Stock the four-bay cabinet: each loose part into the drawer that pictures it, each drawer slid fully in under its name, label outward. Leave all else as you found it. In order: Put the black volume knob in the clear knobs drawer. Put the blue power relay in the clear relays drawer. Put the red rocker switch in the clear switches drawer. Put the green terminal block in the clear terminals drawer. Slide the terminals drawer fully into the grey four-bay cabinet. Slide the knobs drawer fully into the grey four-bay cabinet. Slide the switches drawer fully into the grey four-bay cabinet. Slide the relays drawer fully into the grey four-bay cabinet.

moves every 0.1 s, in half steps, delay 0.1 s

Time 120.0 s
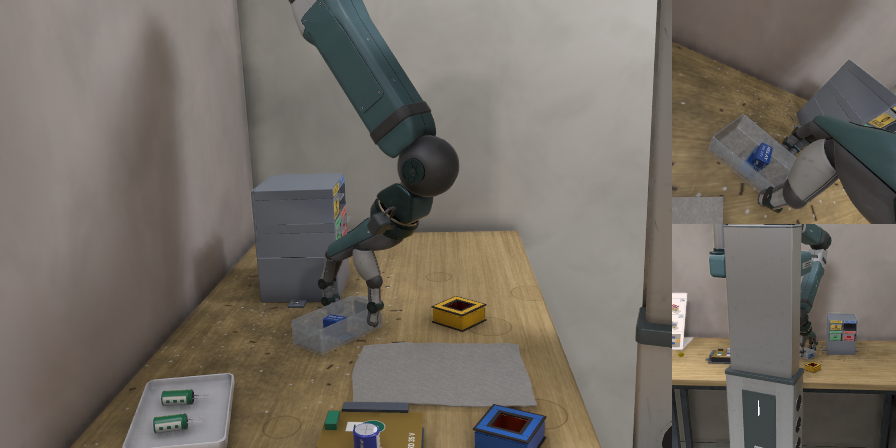C514 R499588486494600493428500569055t515508625i521577626m504580625e490459499

R502502502496510504500
R502502502493516509500t500504500m500499501
R502500502491520511500i500497500
R502500502493516509500
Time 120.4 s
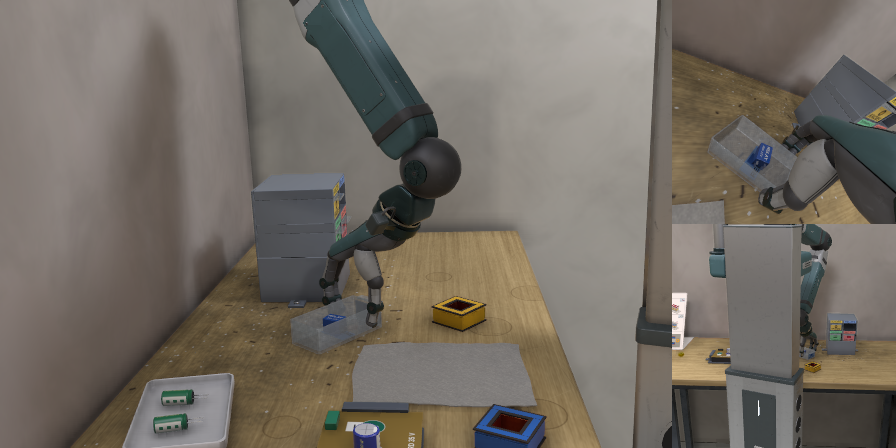C514 R499589486489599490434500575054t515509624i521578625m504580625e491461500

R502502502495512507500m500499500
R502502500t501503500
R502502500
hold
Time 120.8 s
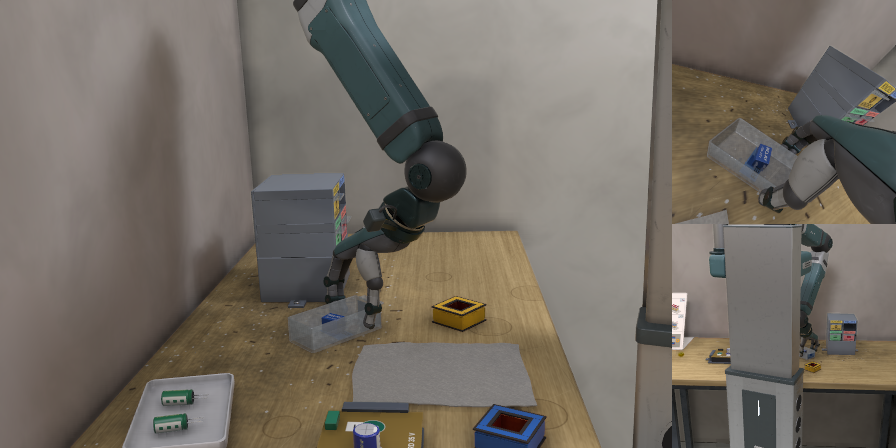C514 R499589486484598488440500580054t515509624i522578626m504579626e492462500

R500502500
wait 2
R502490502t501506500i499495500m500498500
R506476501500502500500t501507499m500498499
R521464506498510502500t501508499i499494499m500498499
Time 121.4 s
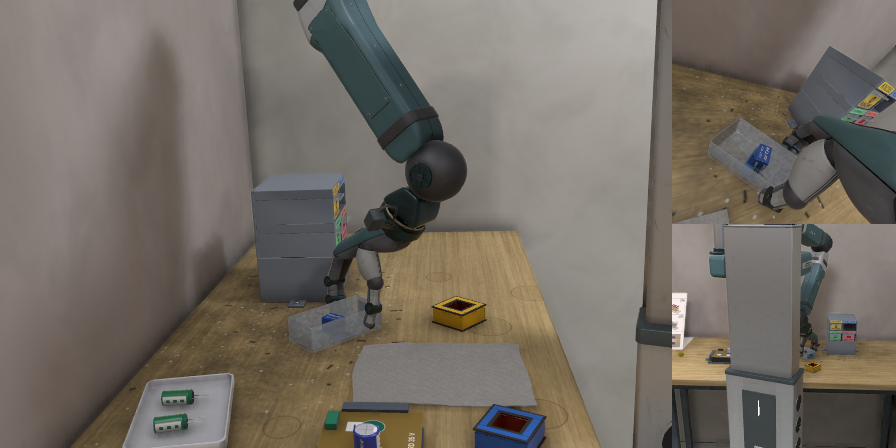C514 R500587486484598488440500580053t515510624i521577626m504578626e492460501

R539458511498520504500t500508500i500493499
R554462517499528506500m500498500
R564468520497534506500i500494499
R562472525497538506500
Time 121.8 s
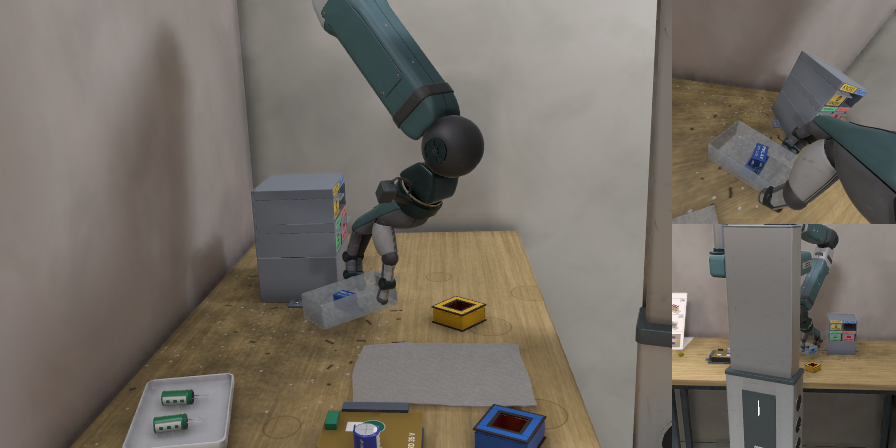C514 R509579489479597490454499589052t515510624i521577626m504578625e500458511

R557474533499538506500
R548472544499538506500
R539468557499538506500
R533464573499538506500
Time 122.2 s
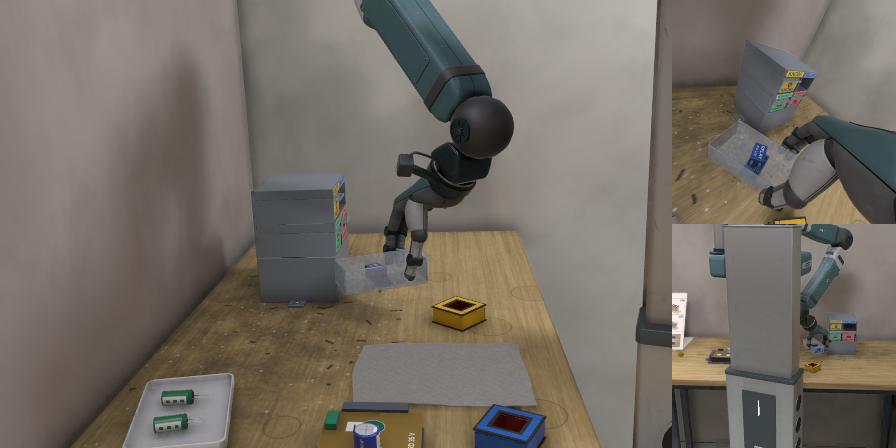C514 R520573497472596495482500598052t515510625i521577625m504578625e516454523

R528462586499536506500
R521462595501530506500
R513462599501526506500
R508464592501522506500
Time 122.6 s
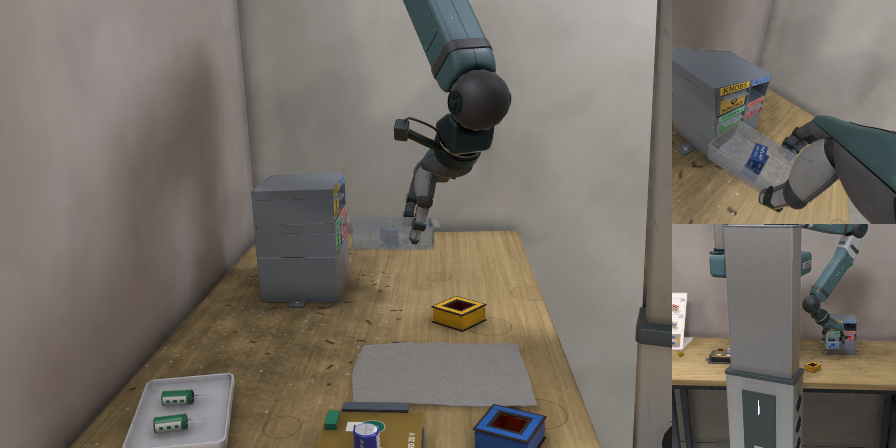C514 R525564516467594502507500600052t515510625i521577625m504578625e529438530

R505468580501516506500
R503478558500510504500
R503486536502506502500
R502494518
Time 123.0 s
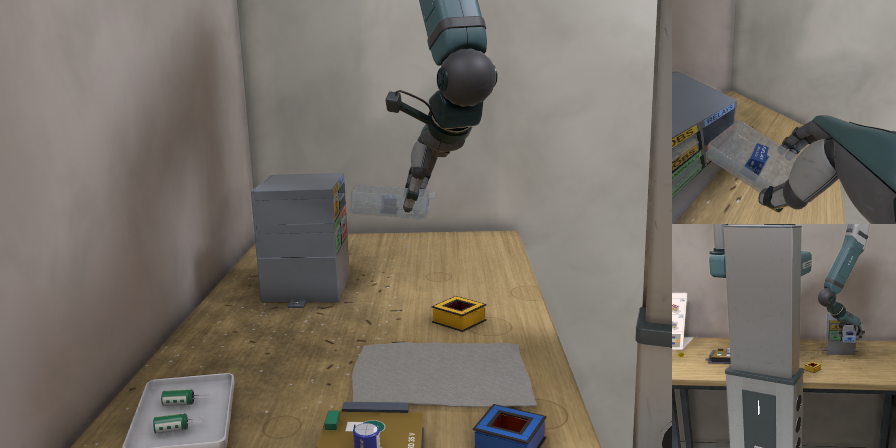C514 R525558532464593506518500598052t515510625i521577625m504578625e534428531

hold
hold
hold
R494498501498500500500
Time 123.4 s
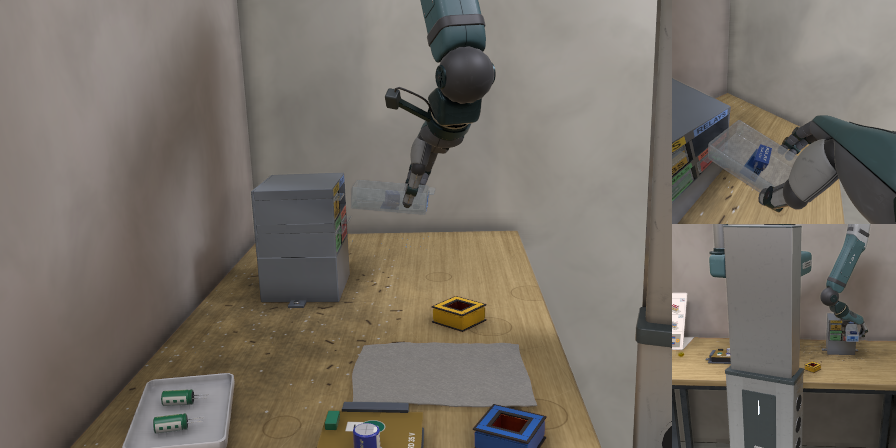C514 R526558533464593507518500598052t515510625i521577625m504578625e534428531

R486496503496498500500
R482500506498496500500
R482506506500494500500
R482508506500494500500
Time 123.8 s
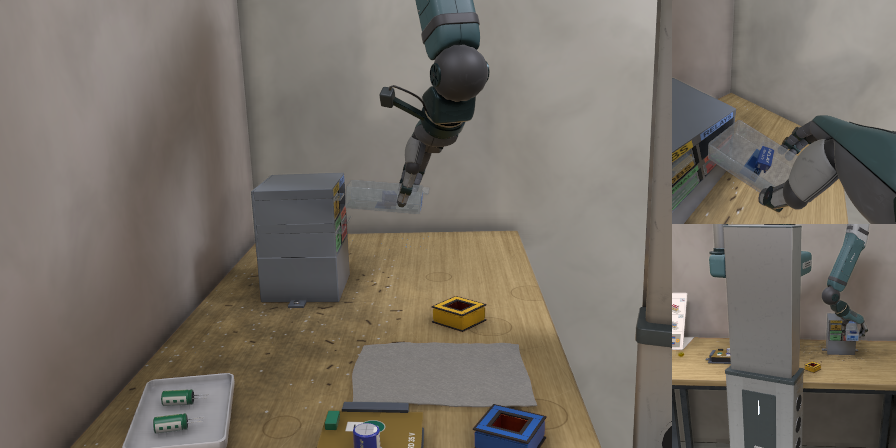C514 R522558534464593504515501599052t515510625i521577625m504578625e532427530

R482506506
R486502505500496500500
R488498503
R492498503500498500500
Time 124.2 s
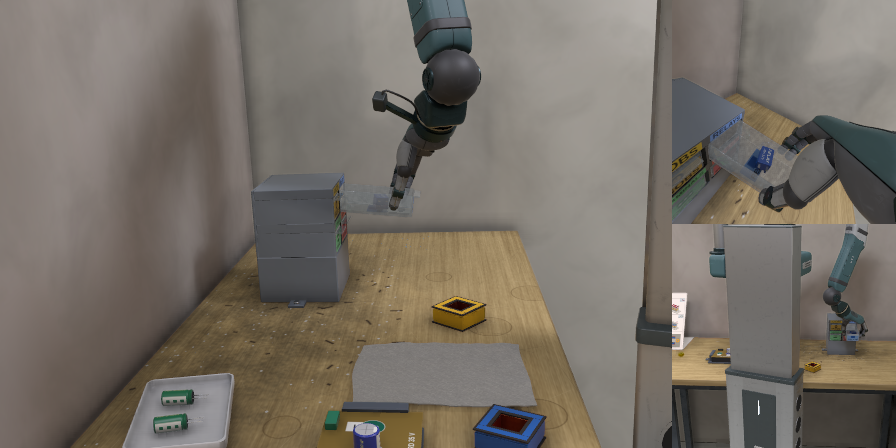C514 R519559535464593503513501599052t515510625i521577625m504578625e529427529

hold
hold
hold
R494494499500502504500
R488490499501504506500t502508500
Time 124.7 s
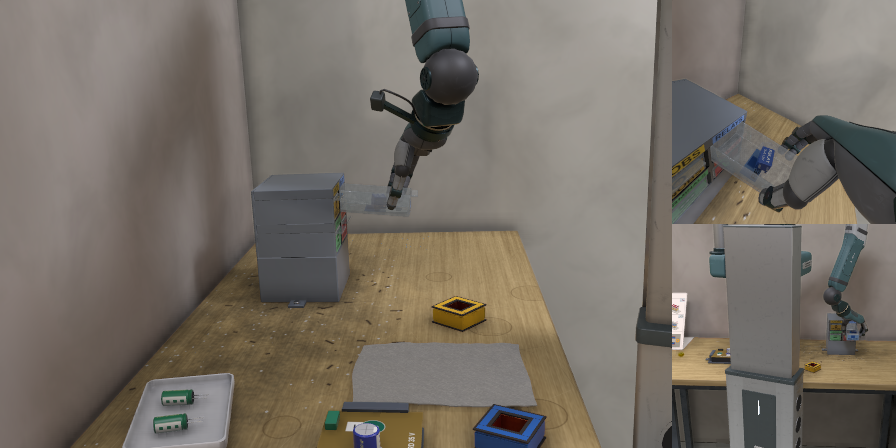C514 R518559535463593503513501599052t515510625i521577625m504578625e529426529

R478490502501502508500
R470492503501500510500
R466494503501500510500
R466496503501500510500
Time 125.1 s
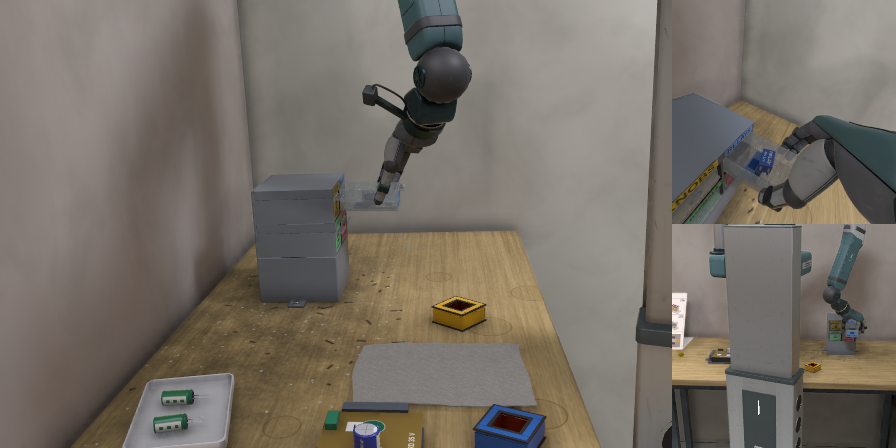C514 R513557536458590504514502599052t516510625i521577625m504578625e525425527

R472498504501500508500
R478500502501500506500t500506500i500496500m500499500
R486500501t500502500i500499500
Rt500499500i500501500m500501500
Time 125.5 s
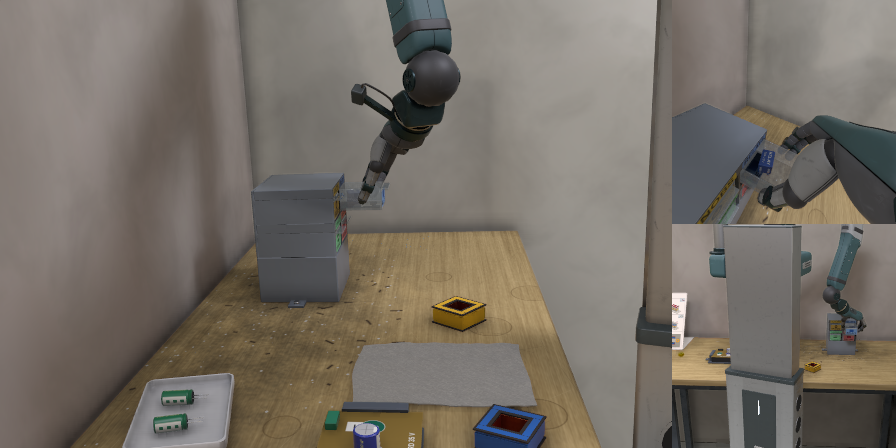C514 R508557537454589505514502599053t516509625i521577626m504578625e522426526

Rt500497500i500503500m500503500
R500500498t500495500i500505500m500506500
Rt500495500i500509500m500508500
Rt500499500i500507500
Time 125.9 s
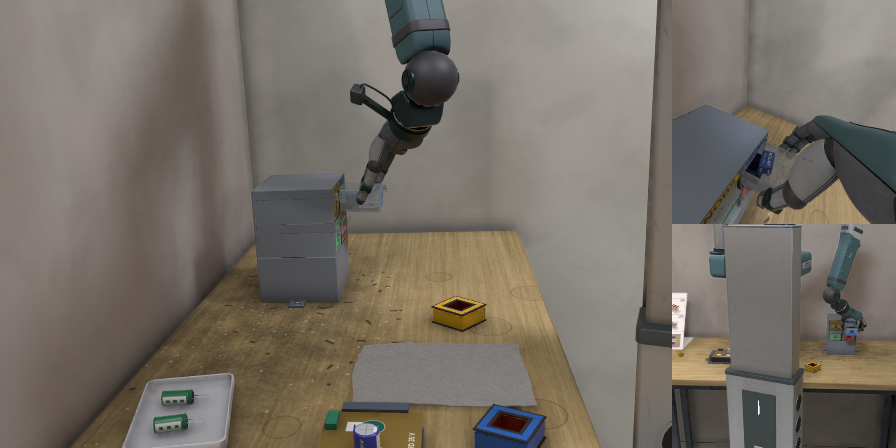C514 R508557537454588505514502599063t515505625i521583626m504583625e522426526

hold
Rt500502499
Rt500502500
R502500500
R510502499500502500500
R522502496500506500500
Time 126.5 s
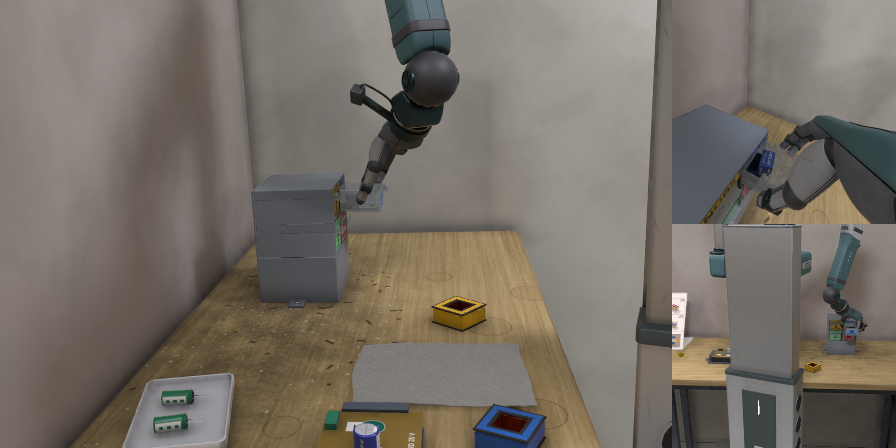C514 R508557537454588505514502599065t516507625i521587626m504587625e522426526

R538502495500510502500
R550502496500514500500
R545506504500512500500
R532508517500510500500
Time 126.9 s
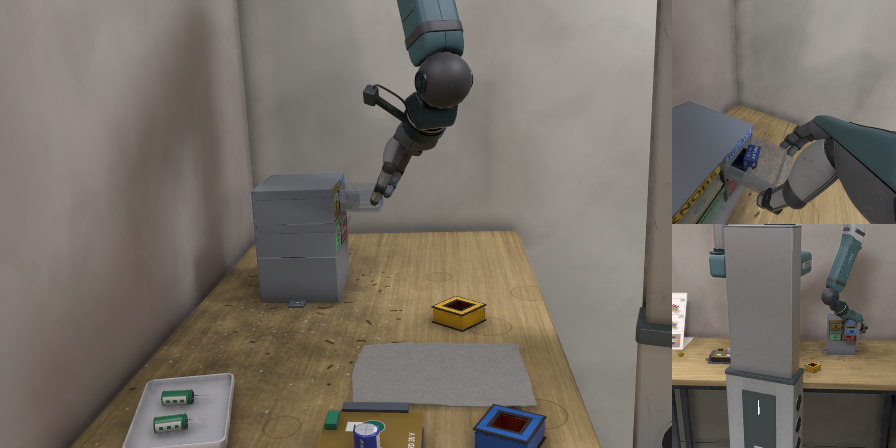C514 R516557536454588509522502598065t516507625i521587626m504587625e529429529

R519510530500508500500
R507508535
R488504525500498500500
R469500517500494500500
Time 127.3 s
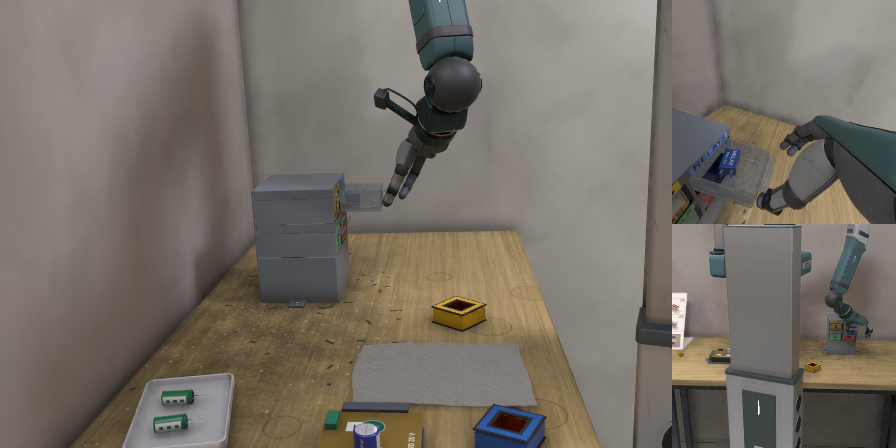C514 R519559541454588511526502596068t514504624i521587626m504587625e531429530

R459502512500490500500t501503500
R455500510502488500500
R455500508500488500500
R456498506500490500500
